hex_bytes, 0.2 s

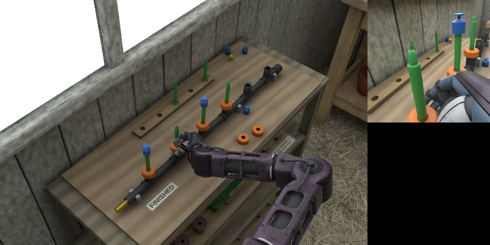R -12 987 804, -63 71 33, 46 0 89, 38, tips 11 13 104, 21 64 106, 4 63 106, -9 36 47, -18 35 43. Base. Camera 1960, 0 74 67, 100 -1 0

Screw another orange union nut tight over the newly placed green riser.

80080080080080080080F8008008008008008008008008008017F880F7FE7FA80D800800800
